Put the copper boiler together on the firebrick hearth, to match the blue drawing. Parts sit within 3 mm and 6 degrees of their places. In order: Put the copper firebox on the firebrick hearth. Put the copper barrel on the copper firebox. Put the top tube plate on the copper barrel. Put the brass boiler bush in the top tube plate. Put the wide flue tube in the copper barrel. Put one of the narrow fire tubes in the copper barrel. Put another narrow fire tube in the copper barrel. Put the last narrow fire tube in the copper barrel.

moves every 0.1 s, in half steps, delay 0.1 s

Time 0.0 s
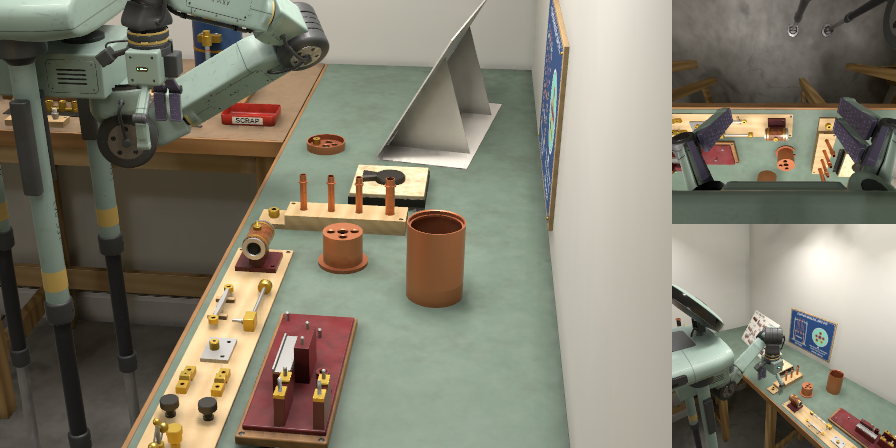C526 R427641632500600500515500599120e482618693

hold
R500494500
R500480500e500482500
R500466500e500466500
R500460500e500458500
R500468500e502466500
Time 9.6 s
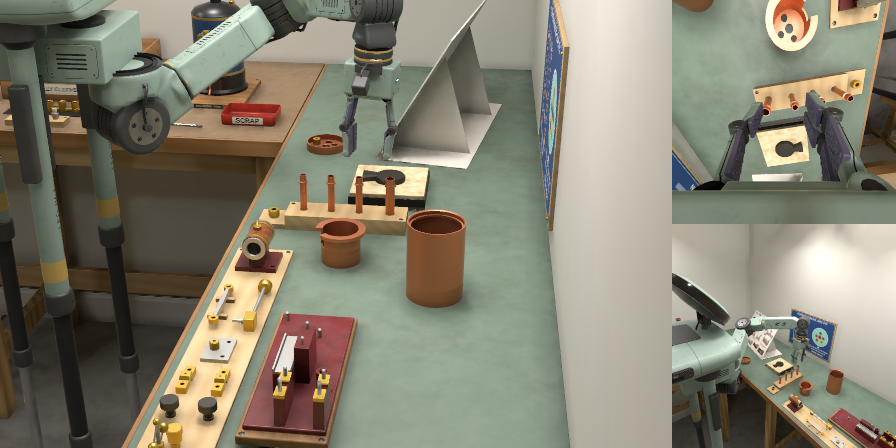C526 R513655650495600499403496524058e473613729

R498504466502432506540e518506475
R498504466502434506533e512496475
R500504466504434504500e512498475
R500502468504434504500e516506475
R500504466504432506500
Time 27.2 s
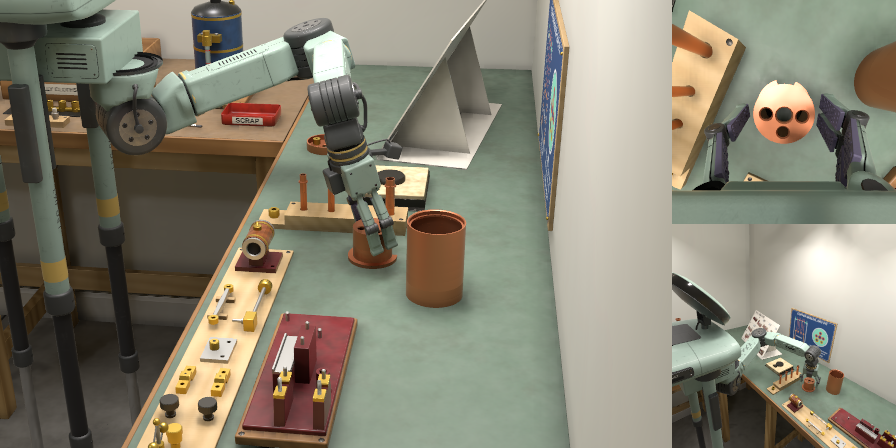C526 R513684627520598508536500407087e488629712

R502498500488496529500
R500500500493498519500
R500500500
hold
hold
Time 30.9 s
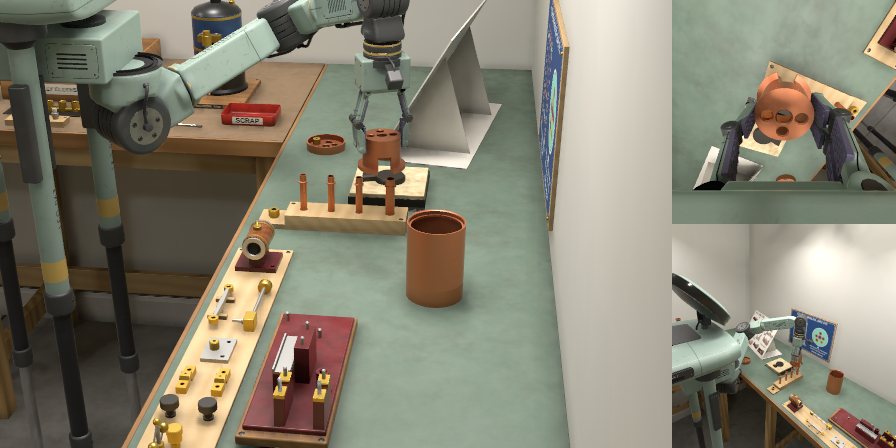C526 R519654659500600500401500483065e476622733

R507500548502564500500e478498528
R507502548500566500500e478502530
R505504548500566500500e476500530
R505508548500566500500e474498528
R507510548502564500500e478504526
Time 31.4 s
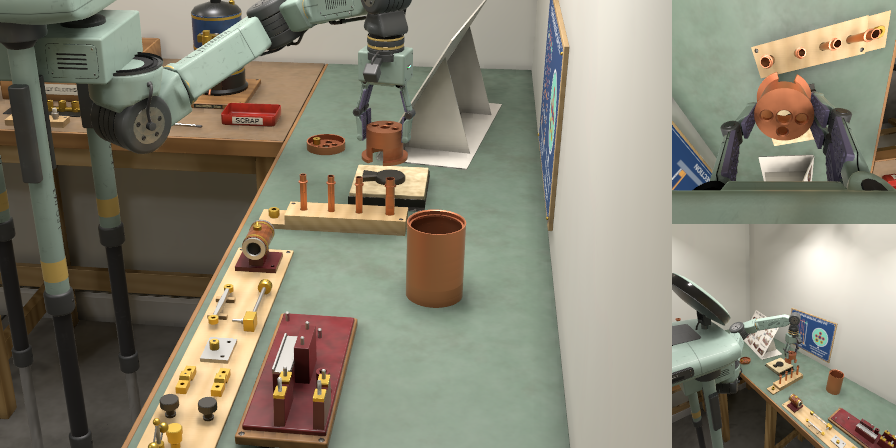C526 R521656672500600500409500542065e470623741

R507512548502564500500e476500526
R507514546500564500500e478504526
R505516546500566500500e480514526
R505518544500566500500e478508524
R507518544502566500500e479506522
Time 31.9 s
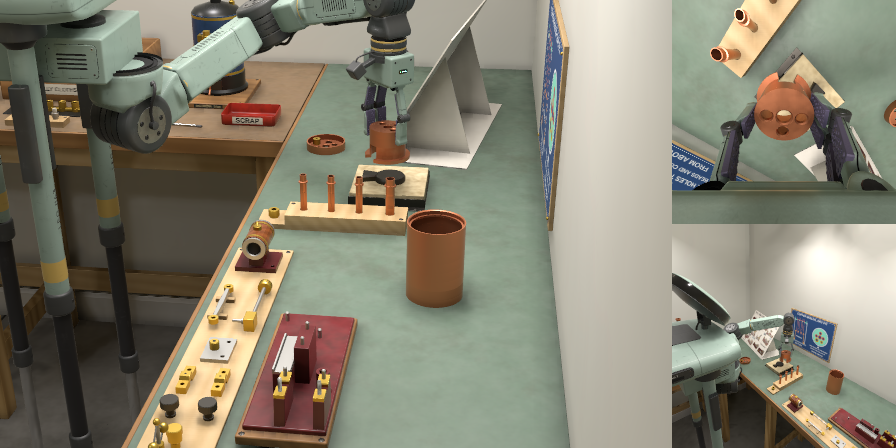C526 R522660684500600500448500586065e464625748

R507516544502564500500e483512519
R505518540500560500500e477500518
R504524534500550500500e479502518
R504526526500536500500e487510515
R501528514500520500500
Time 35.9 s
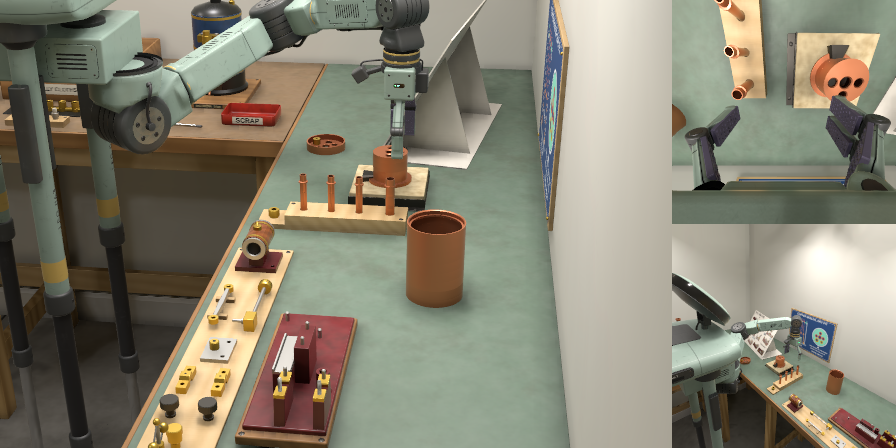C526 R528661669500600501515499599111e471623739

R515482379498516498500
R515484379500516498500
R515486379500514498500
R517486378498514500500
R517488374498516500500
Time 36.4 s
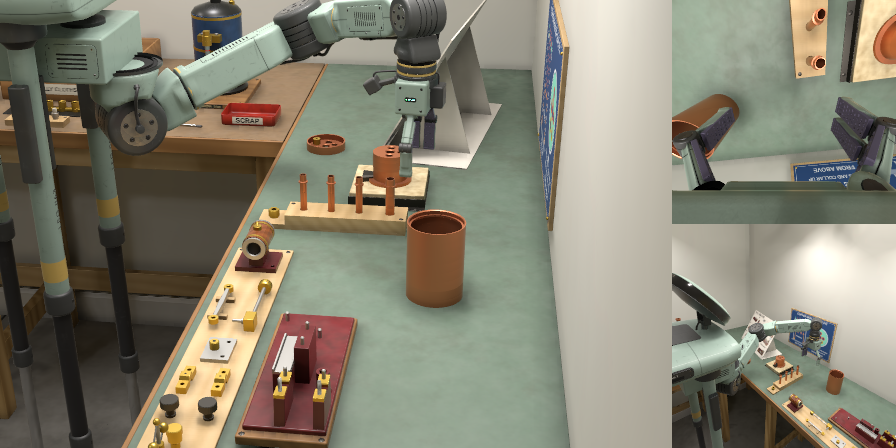C526 R531657637500600501529500596117e485620713

R517492376500514498500
R515494375500514498500
R516496385498514498500
R513508403498512498500
R511518425500510498500
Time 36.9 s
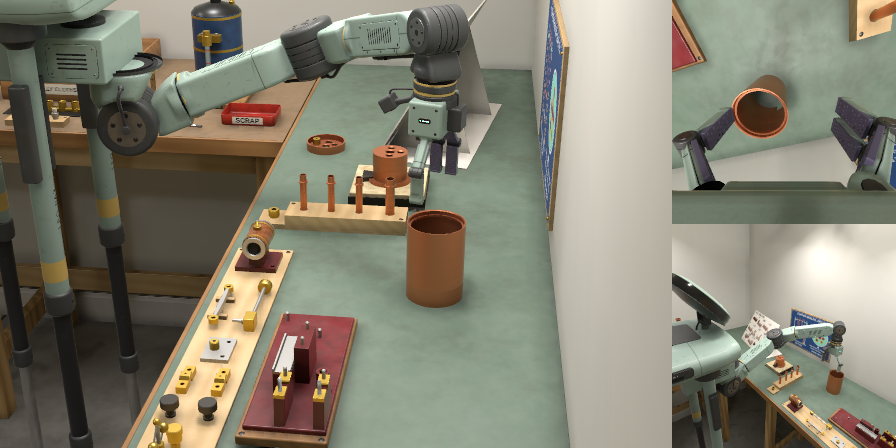C526 R535655604499600500541500591117e489620680

R509528457
R505530482
R504520500
R502508502498500498500
hold
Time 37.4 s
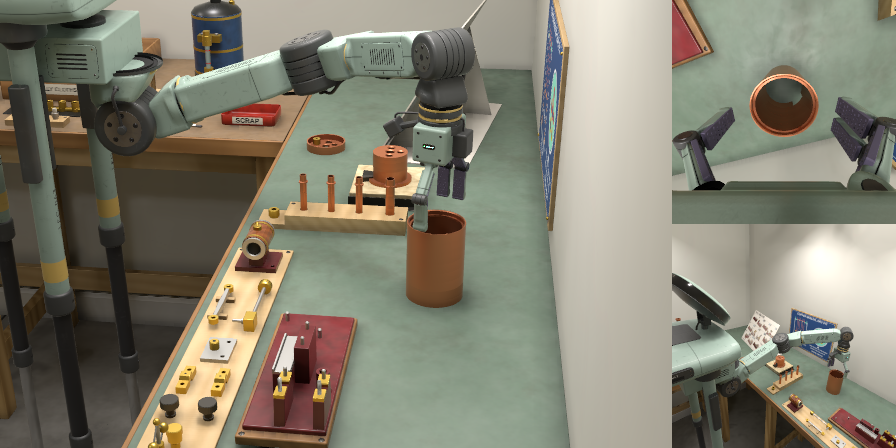C526 R537661596500600501544500590117e489623669

R500500500
hold
R500508500
R500516500500500500490
R502526500
R502532500
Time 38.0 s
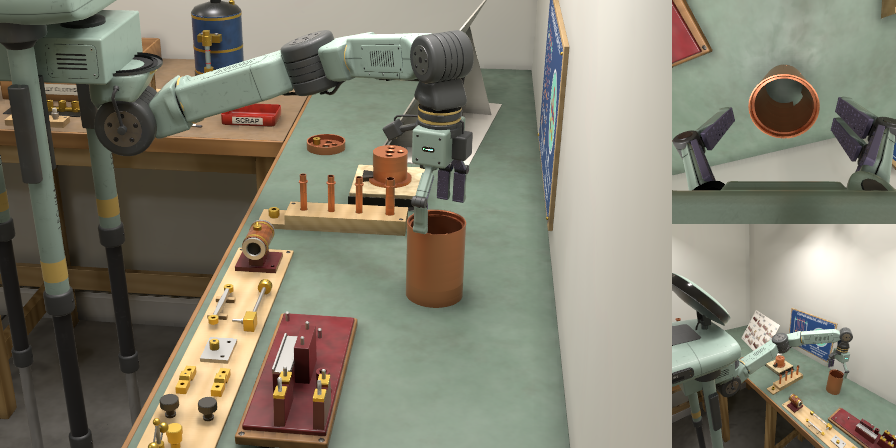C526 R537662596500600500544500590117e490624670

R500530500
R500522500
R500510500
hold
R500500500
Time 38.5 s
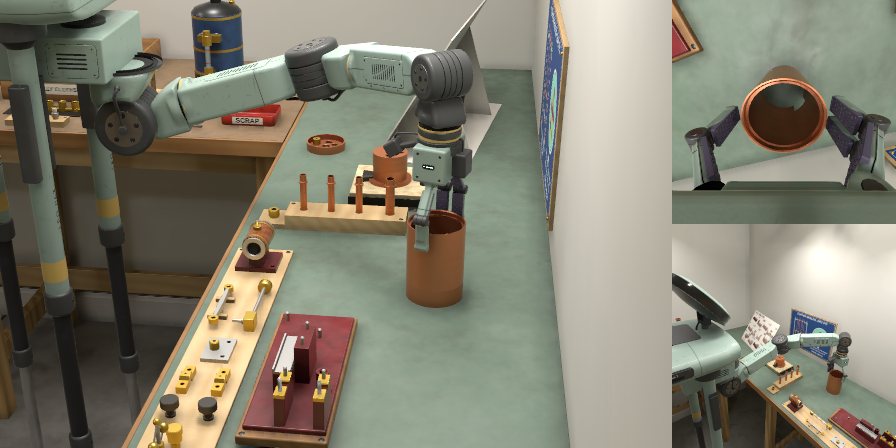C526 R537669596500600500544500590107e491627672

R500500500500500500460
R500500500500500500460
R500500500500500500460
R500500500500500500460
R500500500500500500460
R500500500500500500460
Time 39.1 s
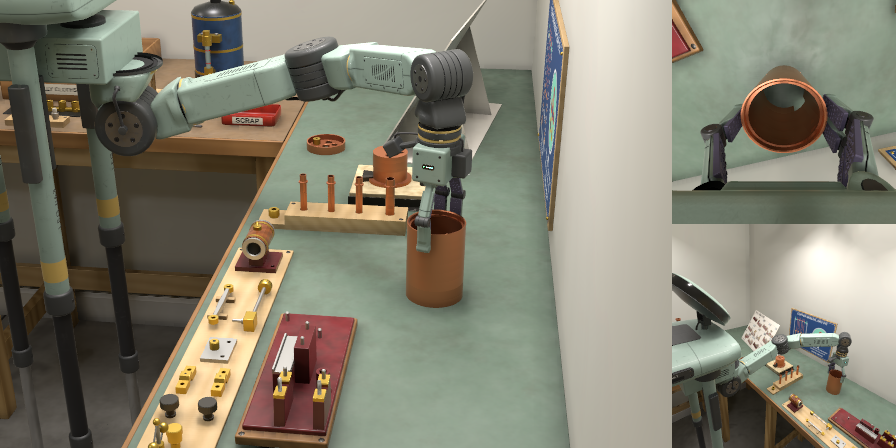C526 R537669596500600500544500590089e491627672

R500500500500500500490
R500500500500500500490
R500500500500500500490
hold
hold
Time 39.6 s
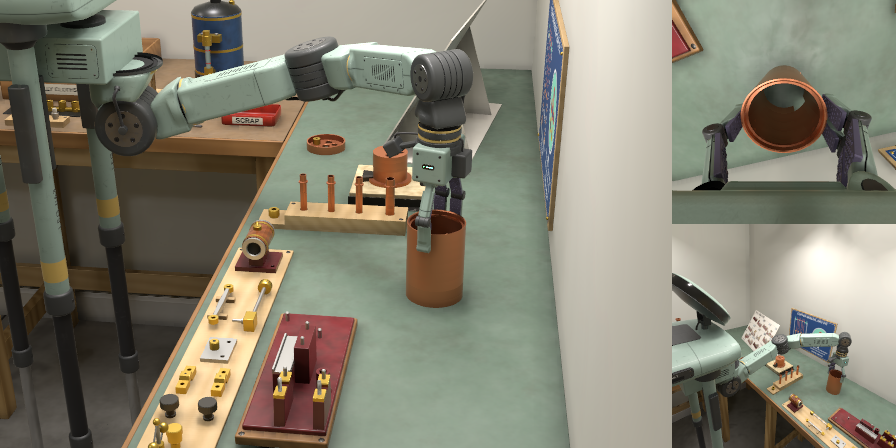C526 R537669596500600500544500590089e491627672

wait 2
R500486500
R500470502500498500500
R497444516500492500500
R492428535500482500500
R492428557498462500500
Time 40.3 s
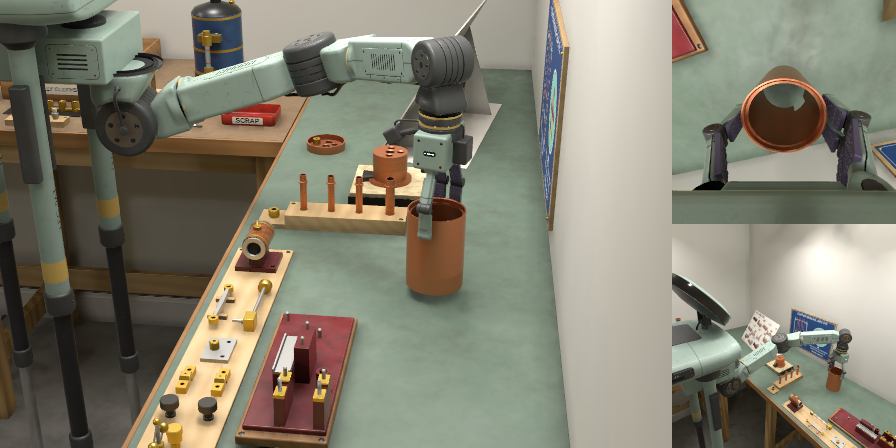C526 R536662598500600500540500592089e490625671

R491444573500444500500
R490458579500438500500e488466577
R488460583500434500500e484466579
R488460583500434500500e481468576
R488460581500436502500e479470568
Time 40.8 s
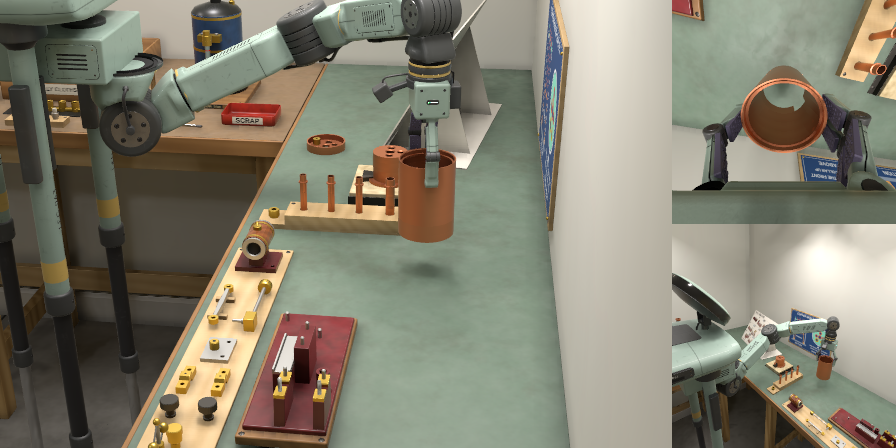C526 R534650618501600500488500599089e487616689

R490462581500436502500e475470564
R490462583500436502500e469470564
R488466585500434500500e465470567
R488472587500434500500e471486566
R488480585502436502500e475502566
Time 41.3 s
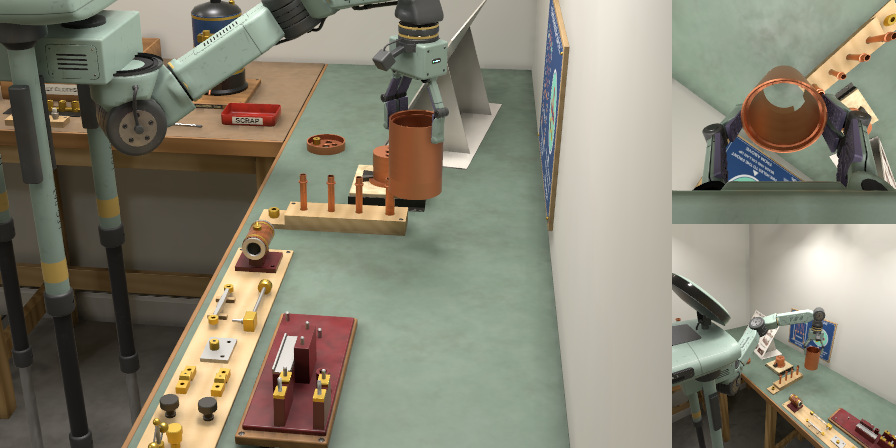C526 R531641640500600499435501576089e480608708

R488488589500434502500
R488492587500436500500
R488492587500436500500e466500563
R488494587502436502500e470512560
R488496589500438502500
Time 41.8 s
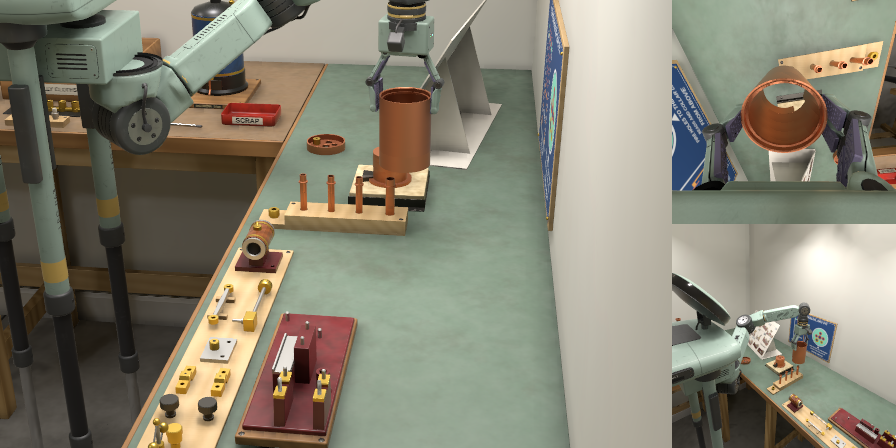C526 R528640663500600500403501525089e472607726

R489496591500436502500
R488494587500436500500
R488496585502436500500
R488496579500442500500e465512543
R489504569500452500500e475522540
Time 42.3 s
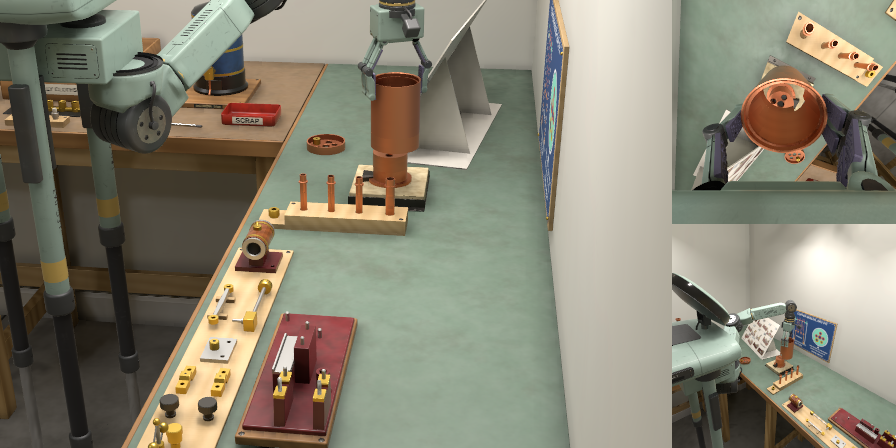C526 R525640687500600500406500466089e460607740

R494514551500466502500
R496520528502482502500
R497520514
R498510504500500500500
R500500500
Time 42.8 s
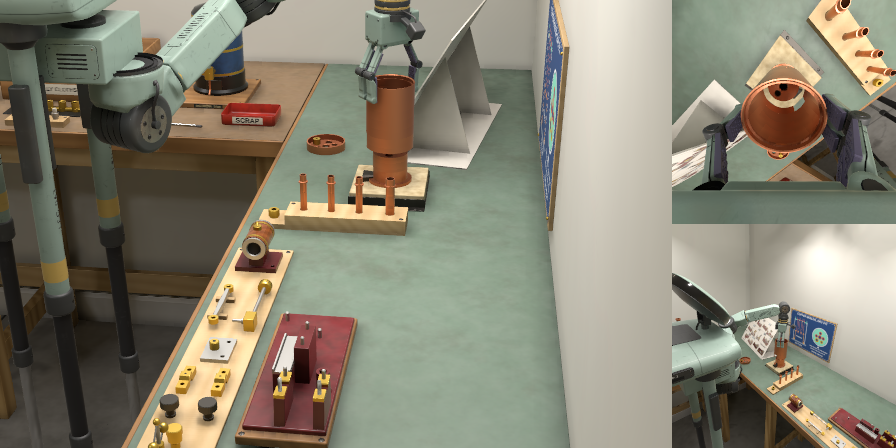C526 R524645696499600500415500447089e455611747

hold
hold
R500508500
R502522498
R502538498
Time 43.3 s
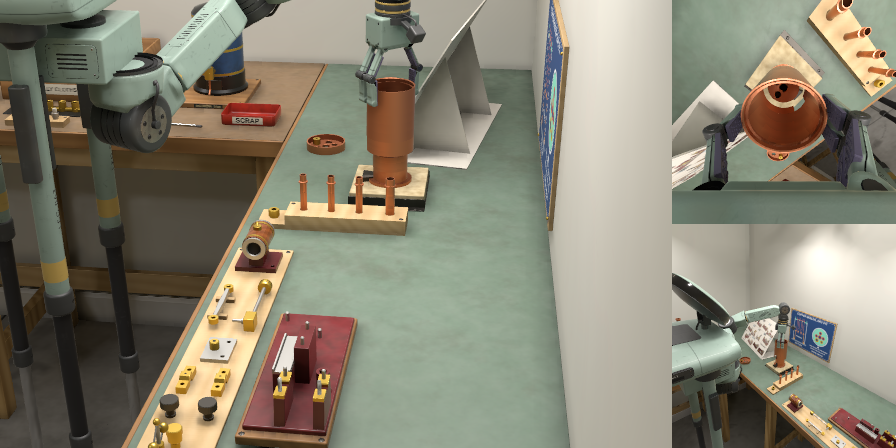C526 R524647696499600500416500447089e455612748

R500546500
R498544502
R498532500
R498514500
hold
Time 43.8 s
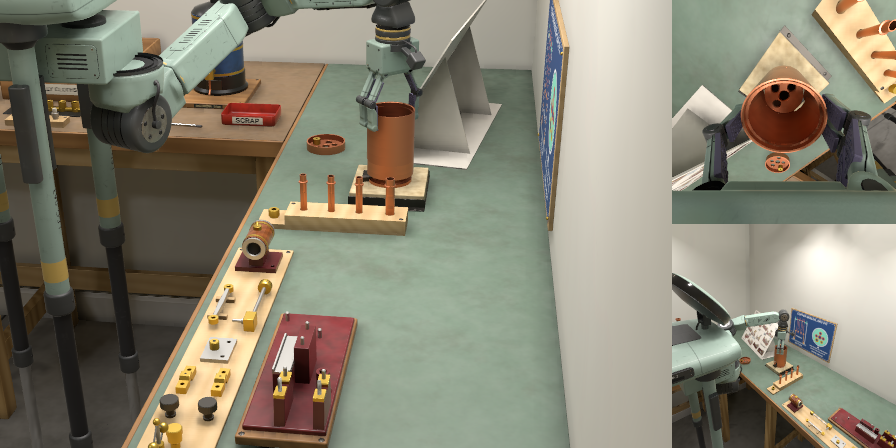C526 R524659696499600500415499447089e456617751

R500494500
hold
hold
R498500500
R498504500500500498500
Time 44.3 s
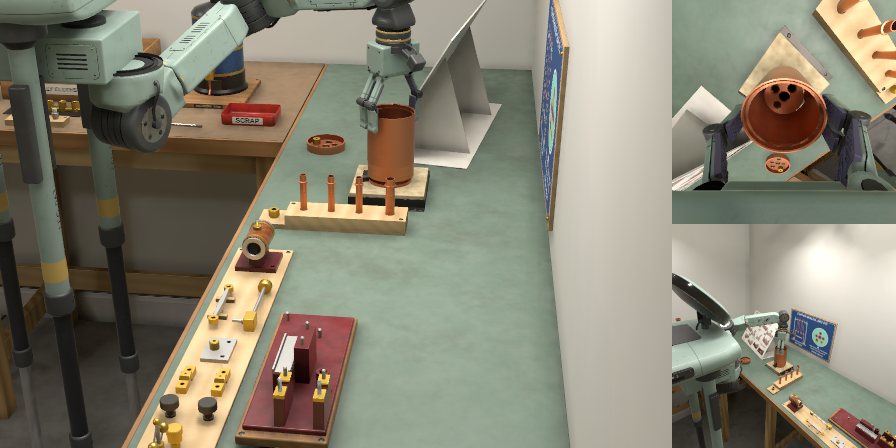C526 R525659696499600500415499447089e456617751

R498508500
R498508500
R500508500
R500506500
R498502500
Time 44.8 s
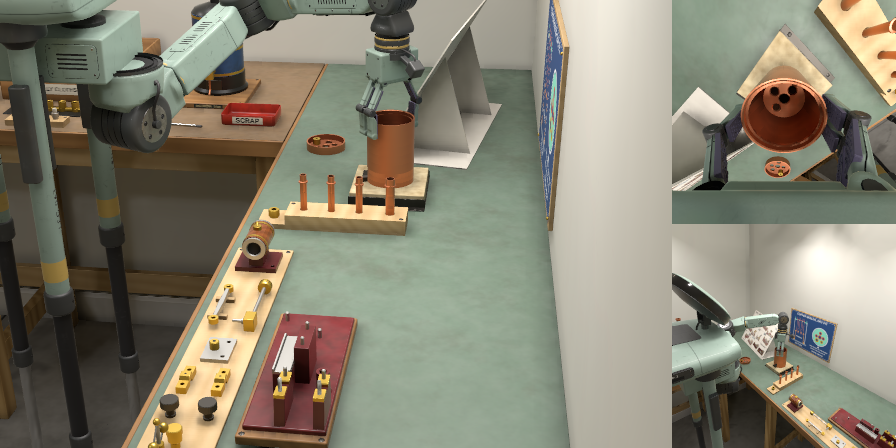C526 R524662696500600500415500447089e455619752

R498500500
hold
hold
R500496500
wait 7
R500500500500500500512
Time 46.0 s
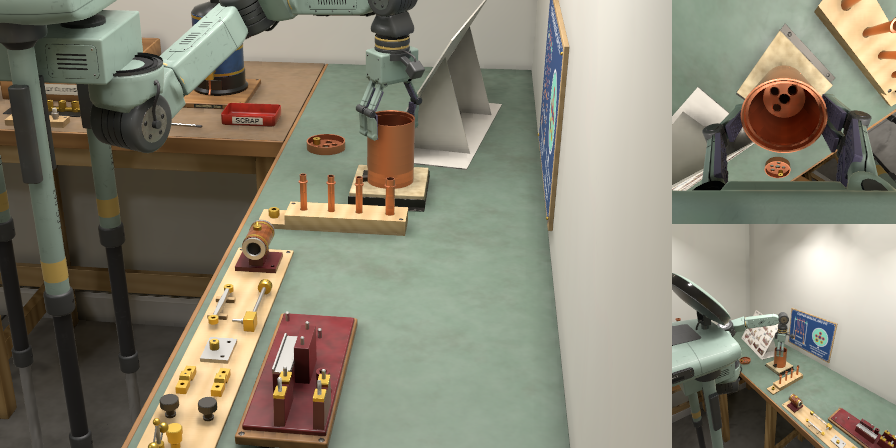C526 R524662696500600500415500447089e455619752

hold
hold
hold
hold
hold
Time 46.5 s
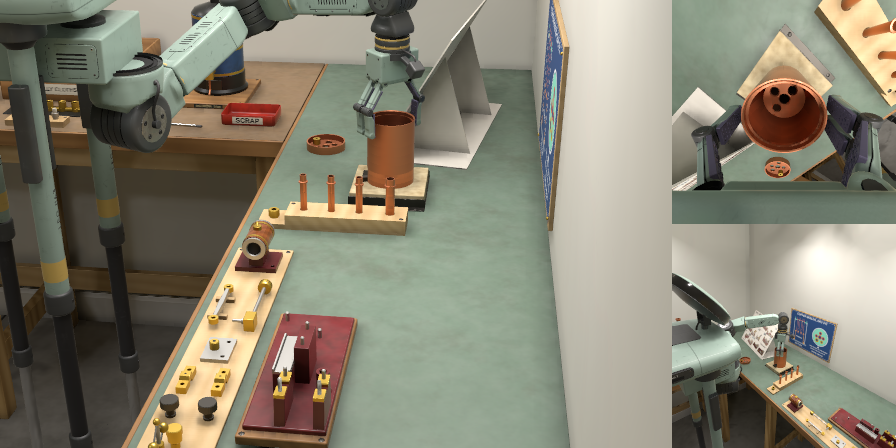C526 R524662696500600500415500447101e456619752

R498490500
R498476500
R498458502
R495446510500502500511
R482452533500508500500
R468474558500514500500
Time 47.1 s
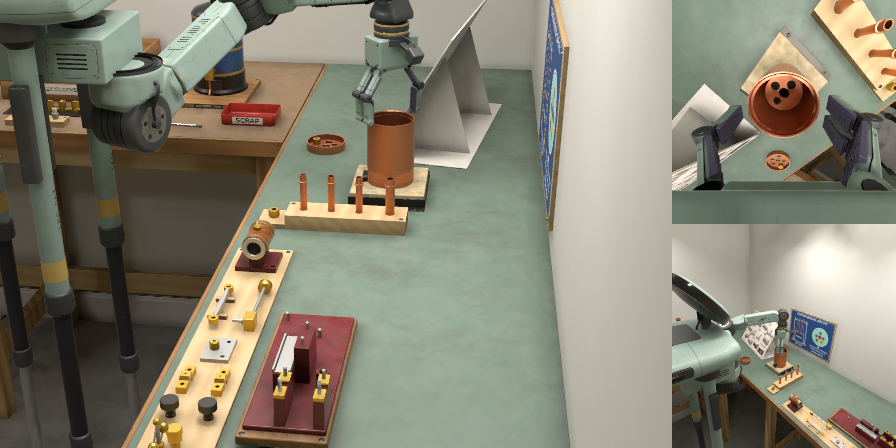C526 R524654697500600500415500447102e455615751

R456492581500520500500
R449502598500526500500
R445512600500528502500
R445526602500528502500e415522544
R449544596500528502500e412516536
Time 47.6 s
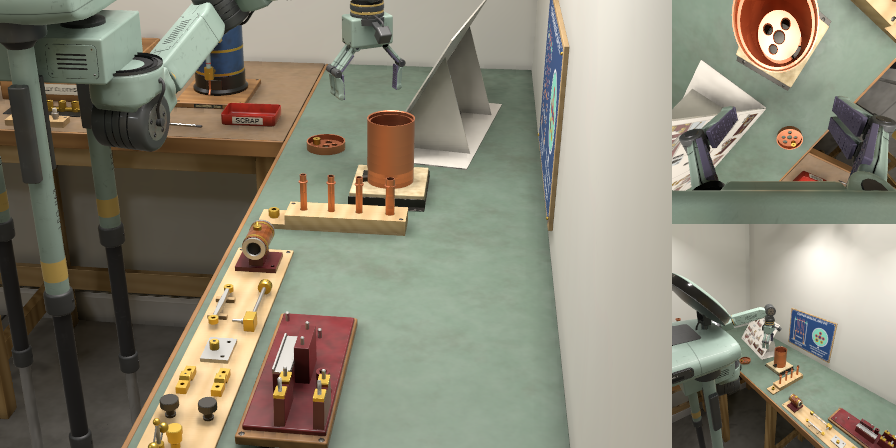C526 R512652718501600500407500465112e439620762

R452560588502528502500e418528534
R456572583502528500500e420522526
R458578581500528500500e423532524
R457576577500528500500e433544521
R461574571500526500500
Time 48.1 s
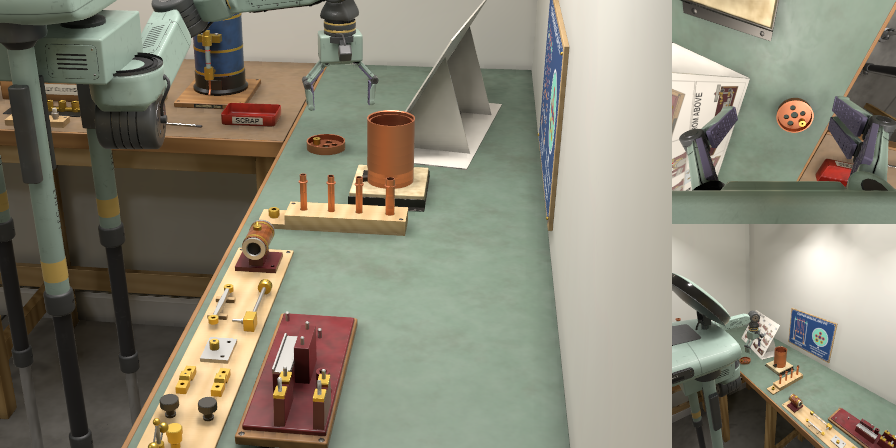C526 R500668742500600500401500490112e416627771

R470570556500520500500
R480558535502514502500
R491546519
R496532506
R500518500
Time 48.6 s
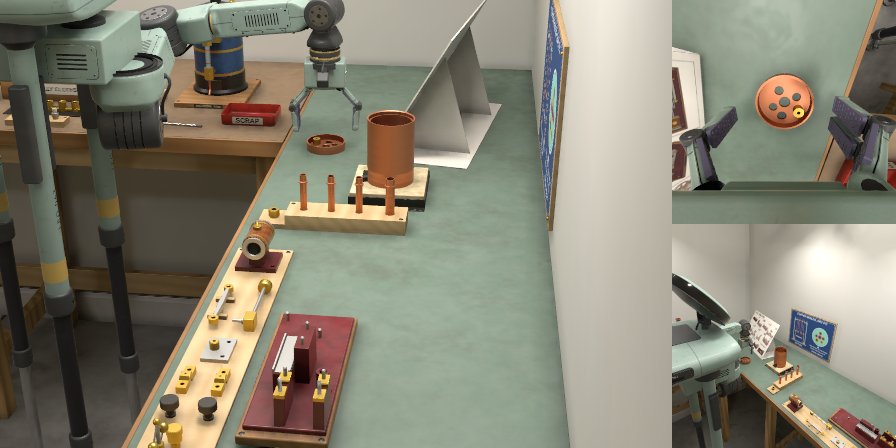C526 R493685755500600500400500507112e406638774

R500506500
hold
hold
R500504500
R500510500498500498490
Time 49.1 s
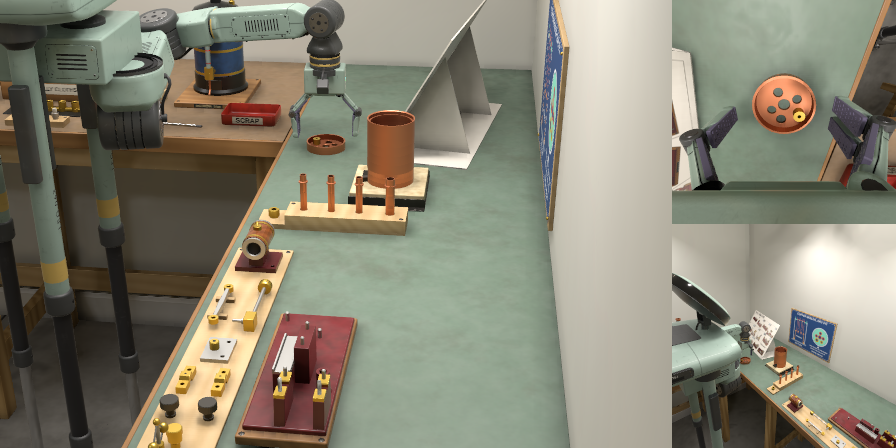C526 R493687755500600500400500506112e406639774

R500516500
R498514502
R500508500
hold
R500500500
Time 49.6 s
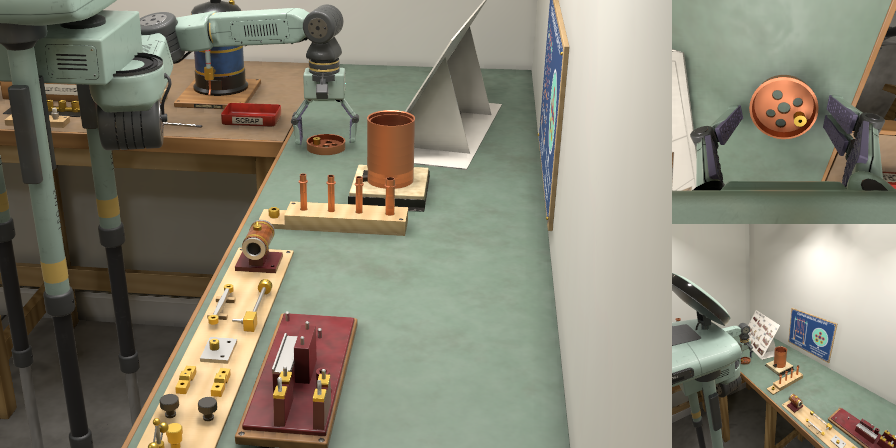C526 R493690755501600499400501506102e405641775

R500500502500500500460
R500500500500500500460
R500500500500500500460
R500500500500500500460
R500500500500500500460
R500500500500500500460
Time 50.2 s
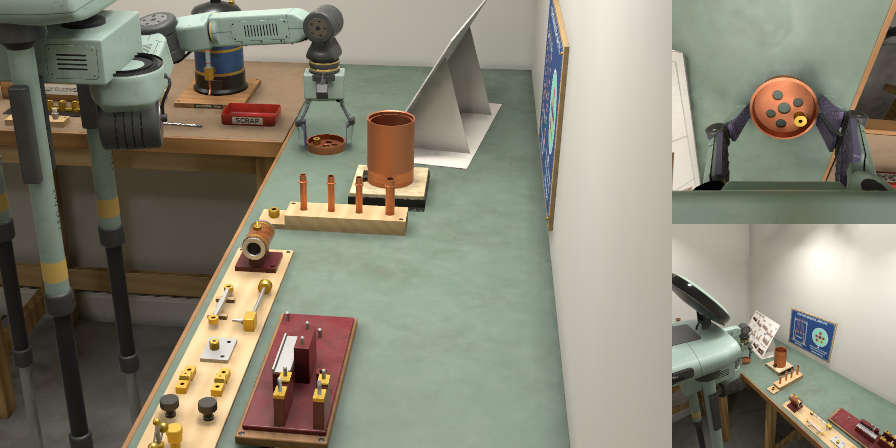C526 R493690755501600499400501506082e405641775

R500500500500500500490
R500500500500500500490
R500500500500500500490
hold
hold
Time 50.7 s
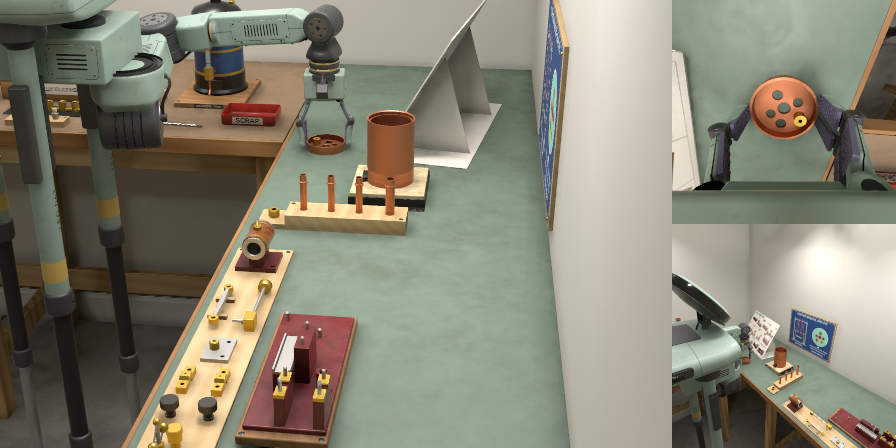C526 R493690755501600499400501506082e405641775

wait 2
R500486500
R502466498
R509436483500492500500
R518414465500482500500
R530408442500468500500
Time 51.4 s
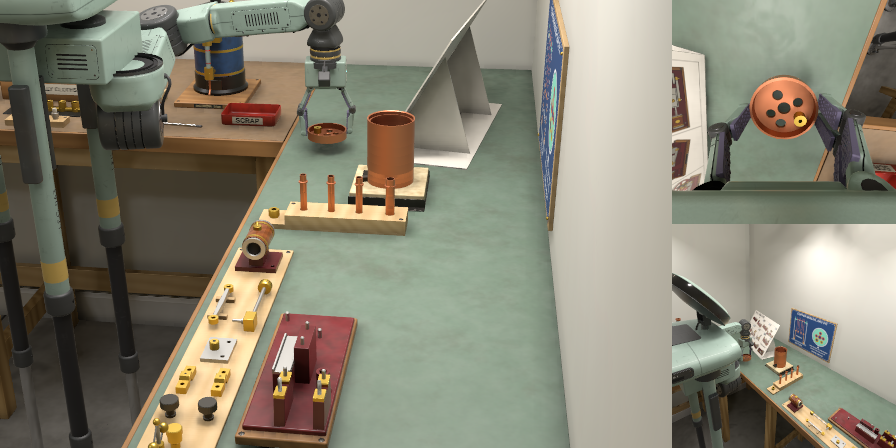C526 R494681753501600499400501502082e407637774

R541410425500456500500
R546416416500452500500
R546416414500450500500
R548416412500448500500e576452464
R546424414500452500500e582474466
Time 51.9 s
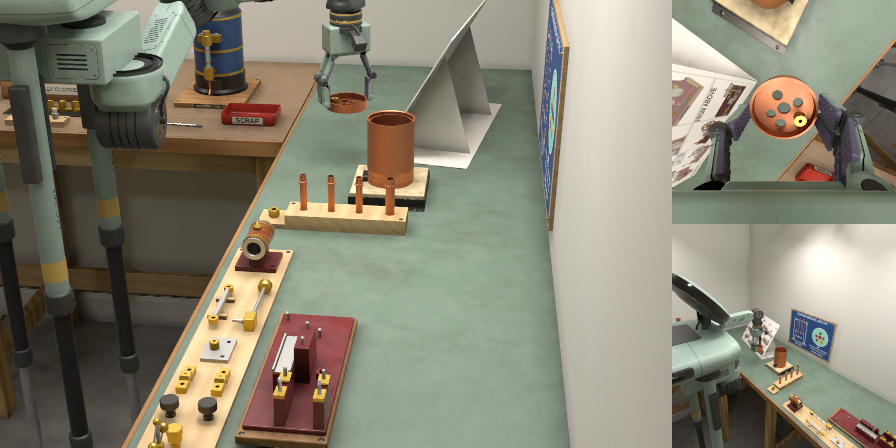C526 R505658732500600500408500461082e422619767

R546444416500456500500e582488468
R544464419500458498500e572480463
R550478410500456498500
R555484400500454498500
R548496412500462500500e563482451
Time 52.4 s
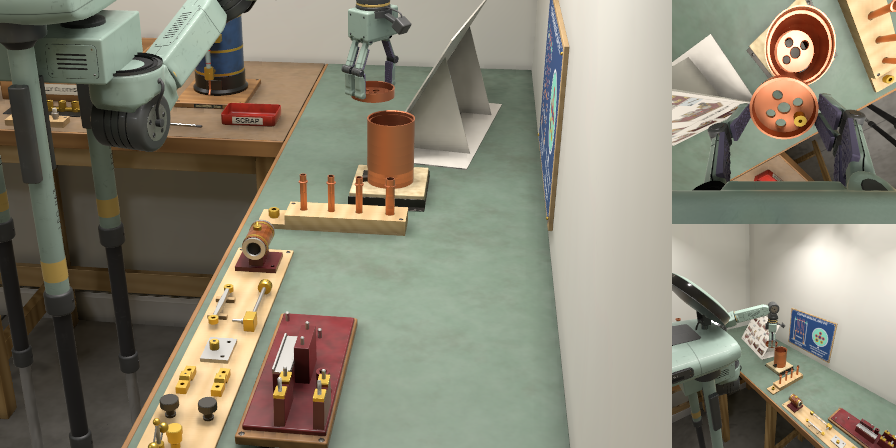C526 R518646709500600500431500427082e443612756

R535508433498472498500e558512470
R519520465498484498500e535526491
R509524485
R502516496
hold
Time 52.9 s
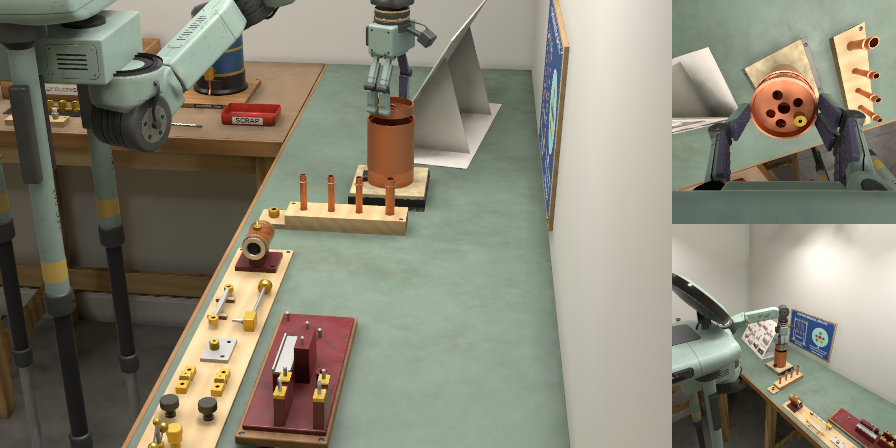C526 R525650696501600500446500416082e455613749

hold
hold
R500506502
R498512500
R498514500
R500510500
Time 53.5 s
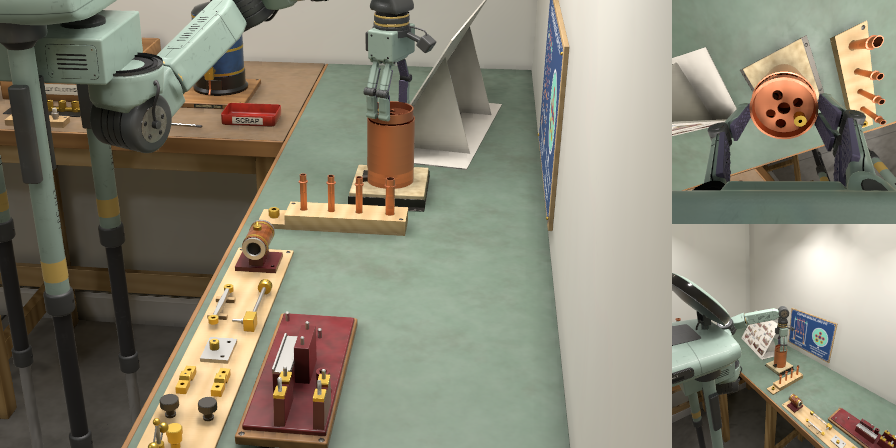C526 R524652696501600500445500416082e455614750

R500510500
R500508500
R500504500
hold
hold
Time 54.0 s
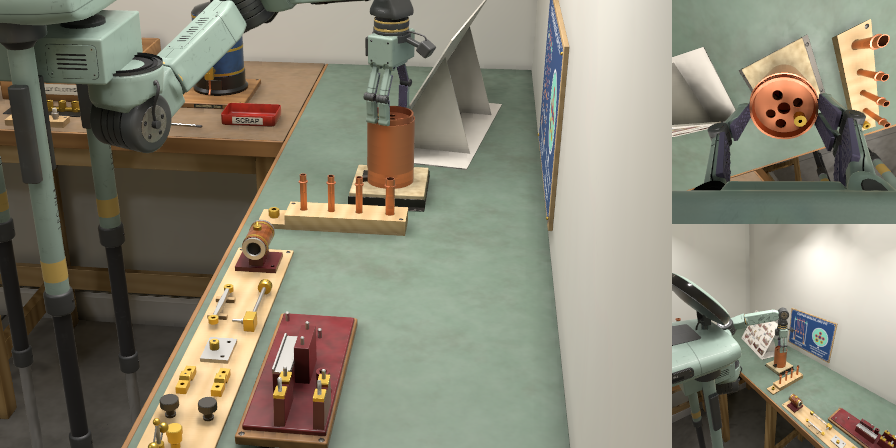C526 R524654696501600500445501416082e455615750

R500502500500500500512
hold
R500502500
hold
hold
hold
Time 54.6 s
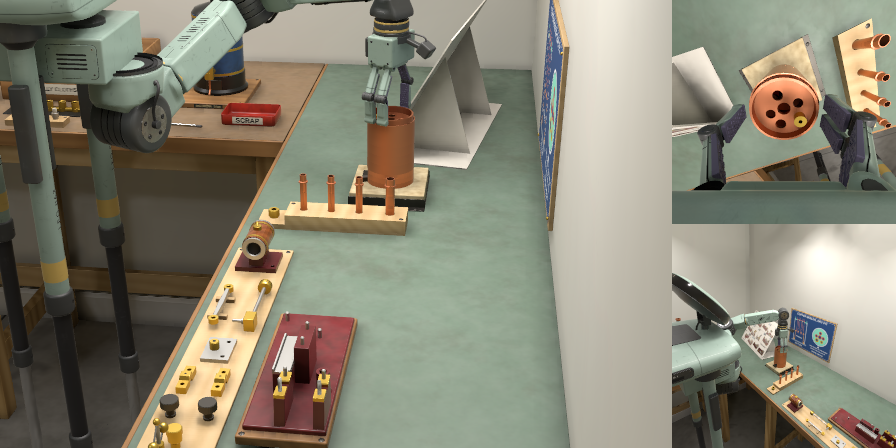C526 R524655696501600500445501416094e455615750

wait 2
R500486500
R498472498500502500500
R487462493500510500500
R477462486500520502460
R465474480500538500460
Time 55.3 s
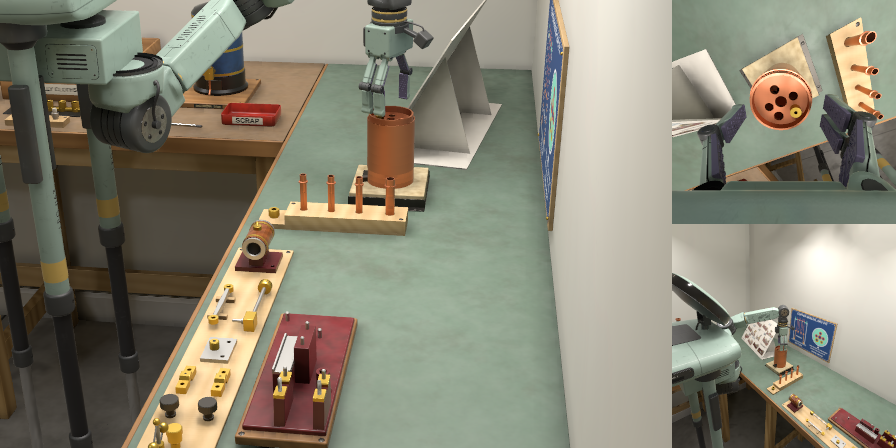C526 R523649695501600500441500419094e454613749

R456488473500556500460
R454498471500564500460
R454500471500566502460
R454500473500564502465
R452500471500566502500
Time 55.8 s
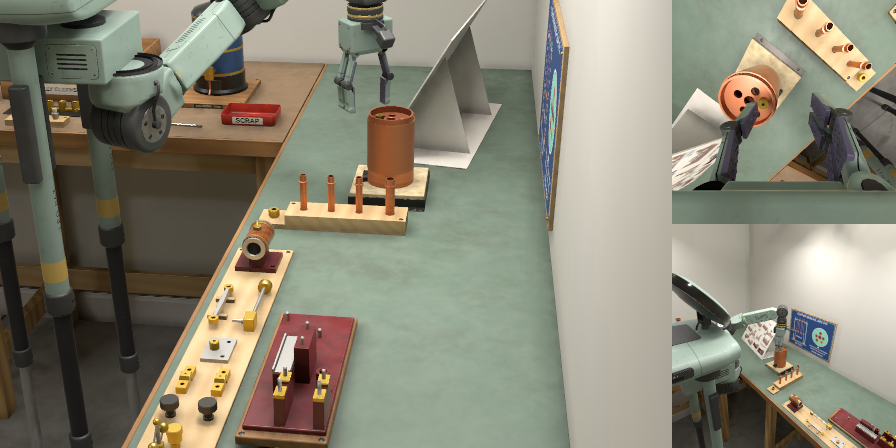C526 R511646688501600500408501460062e454615751

R454502471500566500500
R454504471500568500500e494498502
R454508471500566502500e492494503
R452510471500566502500e502506502
R456514473500566502500e498502502
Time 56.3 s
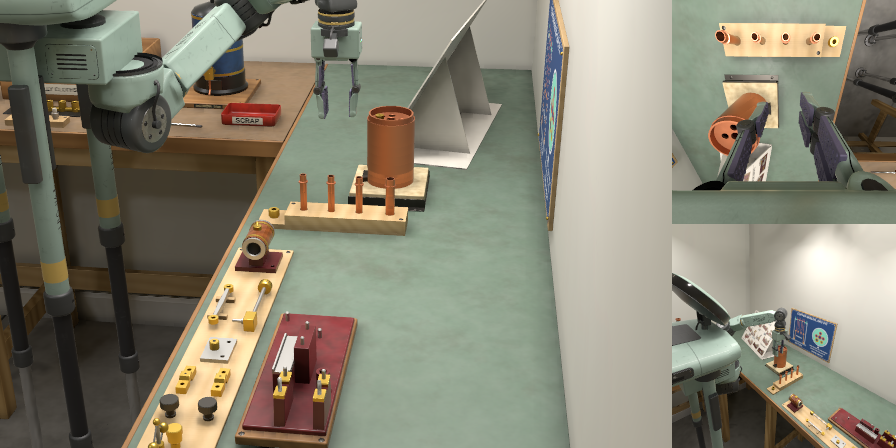C526 R499647681501600500402501520040e454618753

R456518473500566502500e500504502
R456520473500564500500e508514501
R456522473500566500500e502506502
R456524473500566502500e506508500
R456524475500566502500e514518499
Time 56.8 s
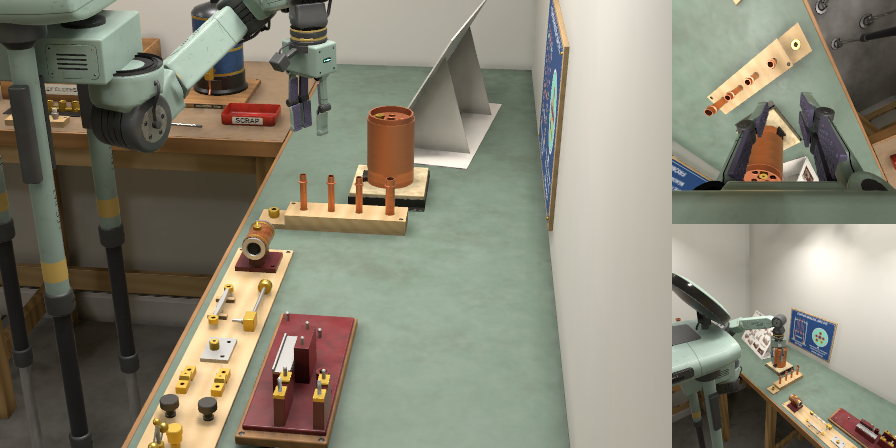C526 R486653674501600501432500573040e454620753

R460524475498566502500e508508499
R460524475500566502500e510506497
R458524475500564500500e520518493
R460528475500564500500e512508495
R467534480500556500500e510506495
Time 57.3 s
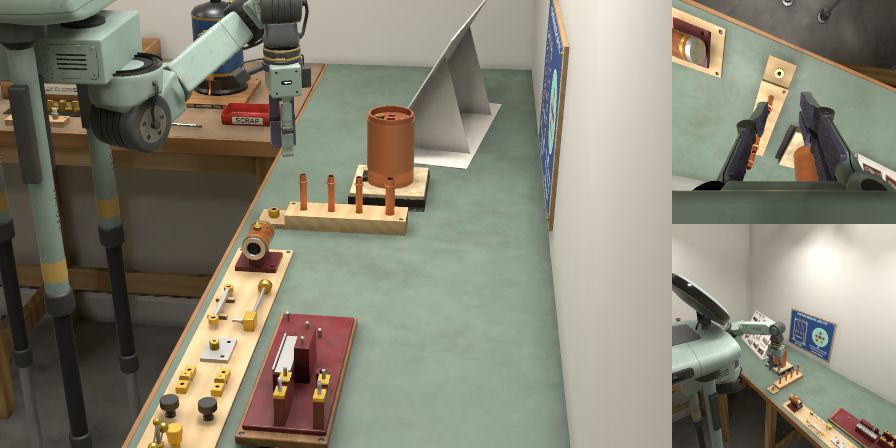C526 R475659667501600500486500599040e458623752

R473538486500546502500e516522499
R483548489498528502500e516532501
R491556493
R496558496500502500500
R498556498
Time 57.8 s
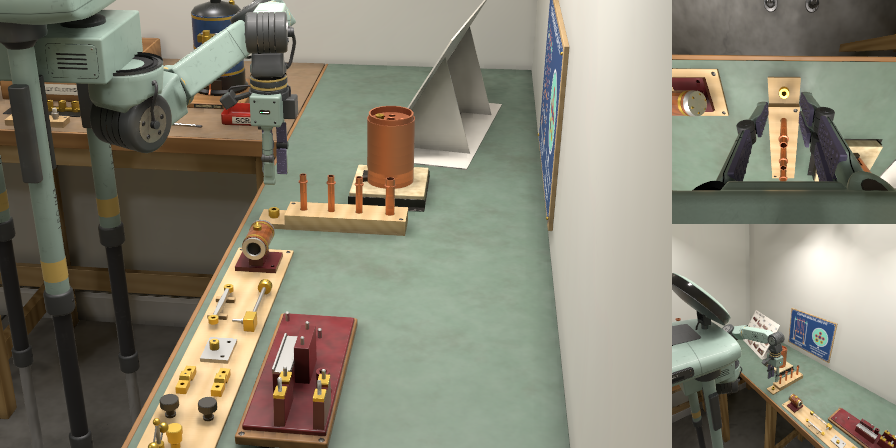C526 R470672664500600500514500599040e461628752

R500548500
R500534500
R500518502
hold
R500500500
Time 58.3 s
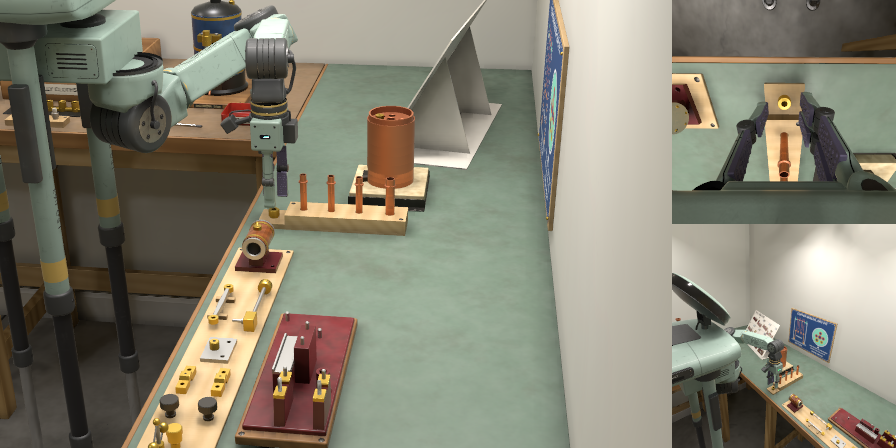C526 R470681664500600500514500599040e462633753

hold
R500502500
R500510500
R502520500500500500492
R502524500
R500520500
R500512500
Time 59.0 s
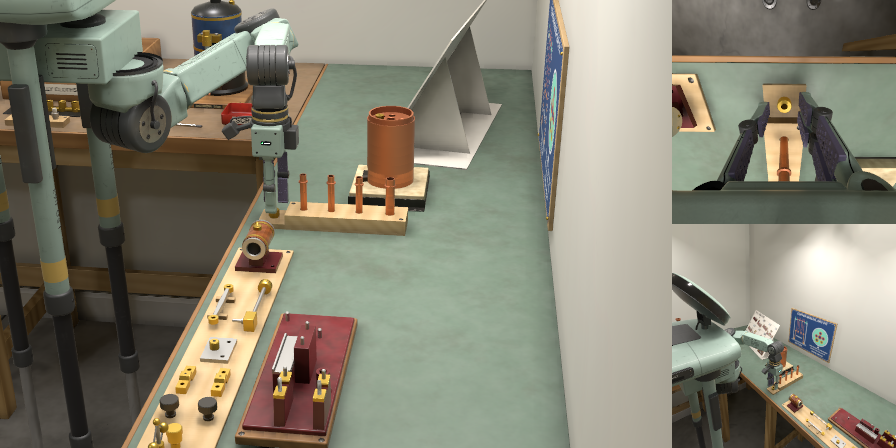C526 R470685664500600500514500599034e462635753

hold
hold
R500500500500500500468
hold
hold
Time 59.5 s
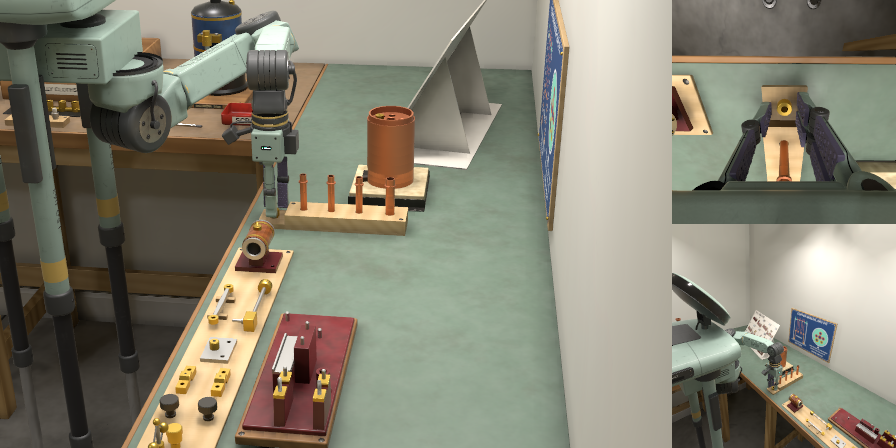C526 R470686664500600500514500599031e462636753

hold
hold
hold
hold
hold
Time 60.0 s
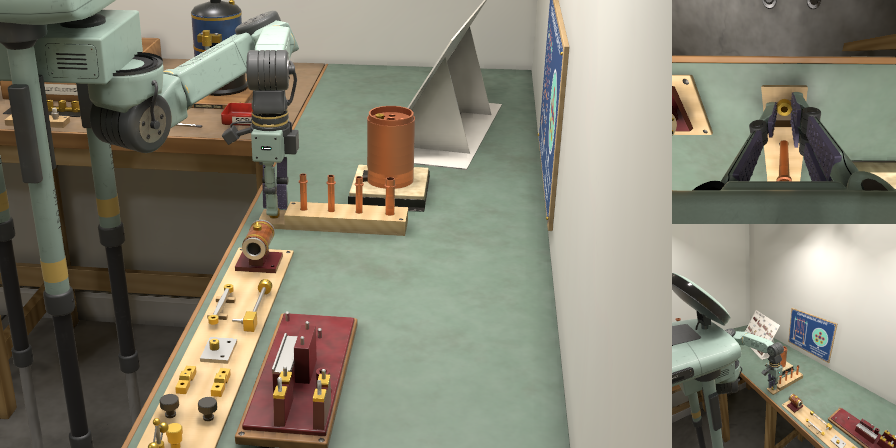C526 R470686664500600500514500599018e462636753

hold
hold
R500488500
R500476500
R500456500
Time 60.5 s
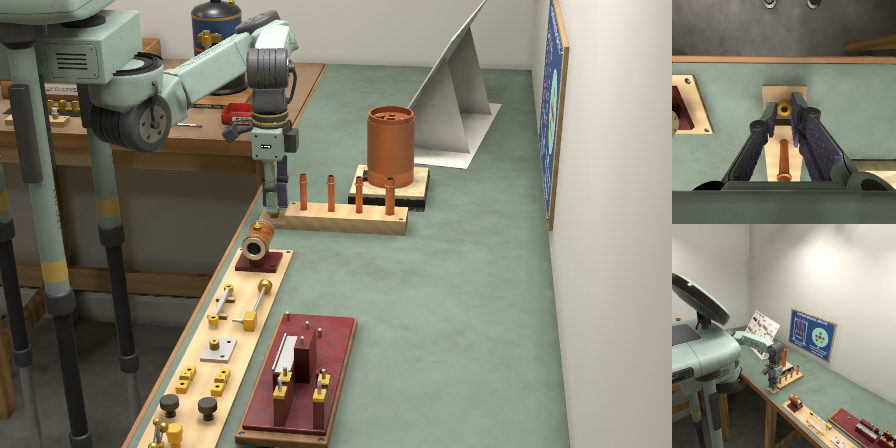C526 R470685664500600500514500599018e462635753

R500440500
R502422502
R509416507e490462495
R530422522e470454506
R553434538e459456513
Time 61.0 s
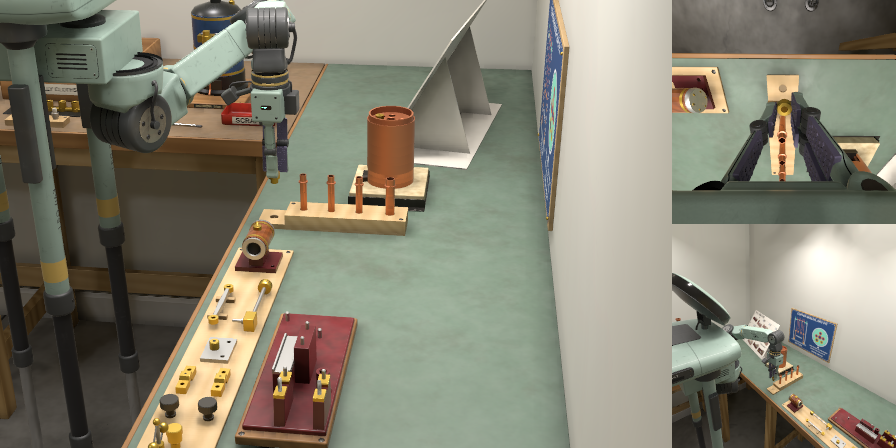C526 R472667665500600500514500599018e461628752

R574444555e465478517
R583452560e469482514
R589456566e469474508
R589456566e482480503
R587456566e498492498
